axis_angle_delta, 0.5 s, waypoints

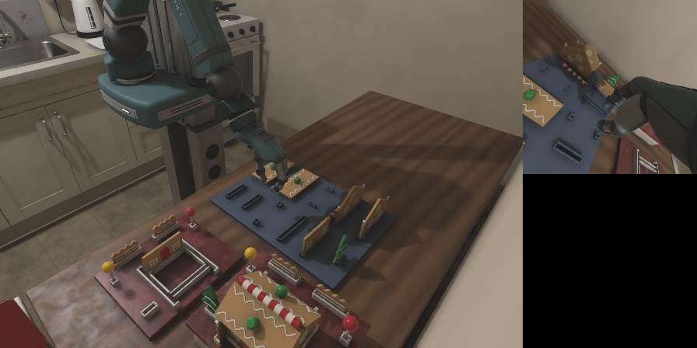R 49 545 980, 0 5 -100, 0 100 5, 24, tips 15 27 124, 24 66 125, 6 67 125. Base. Camera 494 942 1456, -57 -55 -61, -69 72 0

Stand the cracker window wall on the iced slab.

position: 0.0 14.1 -2.5; rotation: 0.24 -0.41 0.88 0.6; gripper: 2.4; thumb: 0.0 0.0 0.0; index: 0.0 0.0 0.0; middle: 0.0 0.0 0.0
base: 0.0 0.0 0.0
